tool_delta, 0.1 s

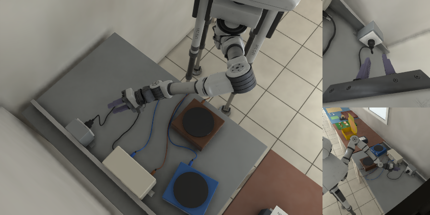R -221 1134 487, -92 32 -25, -37 -91 19, 34. Base. Camera 1247, -1 92 40, 100 1 0

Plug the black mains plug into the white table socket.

R502520481514500511500 B500500500
